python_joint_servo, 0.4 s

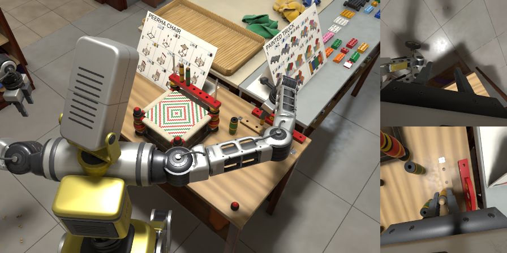R joints 94 75 -101 65 107 -77 -64, 461 -530 848, 16 20 -97, 79 -61 1, 18. L joints 129 83 -116 116 -81 99 -54, 349 379 943, 1 0 -100, 100 6 1, 54. Torso joints 321. Base. Camera -456 -288 1899, 62 4 -78, 7 -100 0
right.servo_j([1.637, 1.301, -1.757, 1.139, 1.871, -1.344, -1.122])
right.gripper.move(0.018)
left.servo_j([2.246, 1.447, -2.026, 2.017, -1.406, 1.725, -0.950])
left.gripper.move(0.054)
torso.move(0.321)
base.move(0.000, 0.000, 0.000)

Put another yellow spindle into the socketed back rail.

right.servo_j([1.829, 1.262, -1.750, 1.336, 1.824, -1.479, -0.847])
right.gripper.move(0.000)
left.servo_j([2.250, 1.446, -2.022, 2.015, -1.400, 1.733, -0.950])
torso.move(0.318)
